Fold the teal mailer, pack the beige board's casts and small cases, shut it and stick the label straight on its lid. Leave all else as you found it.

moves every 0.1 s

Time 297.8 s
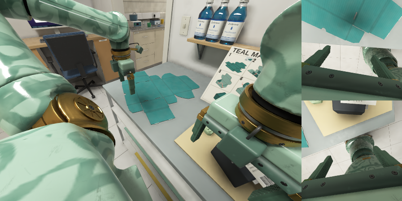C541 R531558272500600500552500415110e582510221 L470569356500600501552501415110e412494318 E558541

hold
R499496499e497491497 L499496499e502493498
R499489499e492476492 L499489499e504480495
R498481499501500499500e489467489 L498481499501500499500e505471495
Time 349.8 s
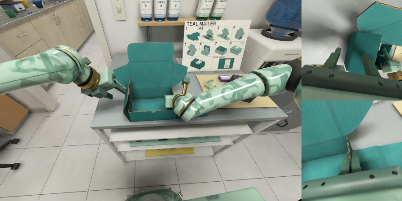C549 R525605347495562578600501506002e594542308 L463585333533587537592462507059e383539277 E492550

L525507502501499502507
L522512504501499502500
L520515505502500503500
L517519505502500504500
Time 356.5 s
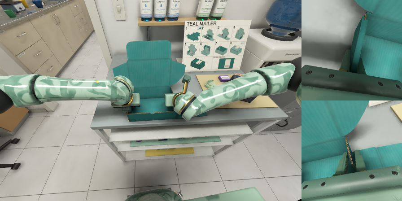C550 R525602347496562579600500505018e594541307 L470611336497592540600500508010e405545292 E492550

L499514498
L499514498
L499514498
hold
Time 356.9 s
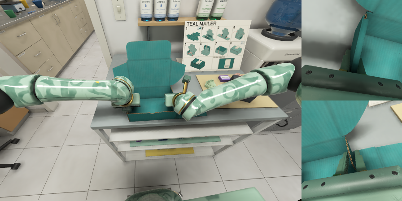C550 R525602347496562579600500505018e594541308 L470611336497592540600500508010e406545292 E492550

hold
L499514499
L499516499
L499518499
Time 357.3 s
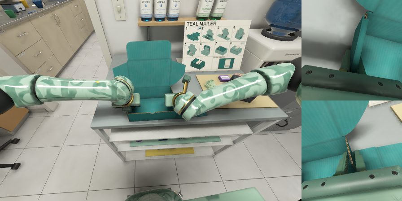C549 R525602347496561579600500505018e594541308 L471611336497592539600500508010e406545292 E492550

hold
L499518499
hold
hold
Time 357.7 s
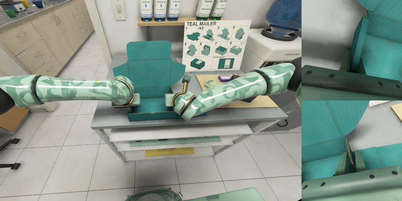C549 R525602347496561579600500505018e594541308 L471612336497592539600500508010e406545293 E492550

hold
R500485493500500500504e503490499 L499512500504500500490
R502473485499500501500e506481497 L499507500
R505478488493499504495 L499505500
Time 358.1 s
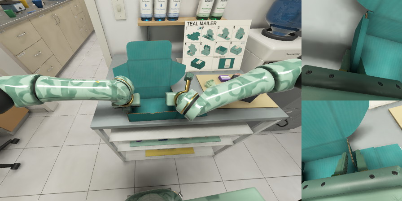C550 R526596343495562578600501505022e595537307 L471611336497592539600500508009e406545292 E492550

R507488494488497508489
R507493497486497510500
R507493497485497511497 L499506500502500501500
R508493497485496511500
